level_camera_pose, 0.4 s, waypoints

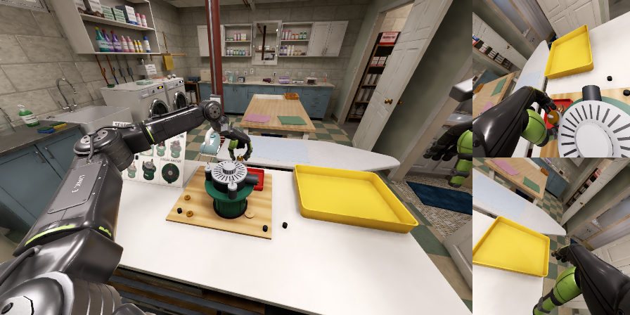R 469 214 289, 0 100 -1, 50 1 87, 96, tips 15 -12 123, 21 106 124, 4 106 125, -13 107 122, -28 104 102. L 14 349 531, -2 100 0, -93 -2 -37, 31, tips 8 -25 123, 23 -71 125, 6 -71 125, -10 -41 66, -21 -39 59. Base. Camera 1423, 0 55 84, 100 0 0
R617554322500600499550501587096t500500500i500500500m500500500r500500500l500500500 L504587383498600500407498463031t500500500i500500500m500500500r500500500l500500500 B500500500

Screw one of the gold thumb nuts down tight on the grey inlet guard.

L504588382499600499455499411034t512504501i500501500
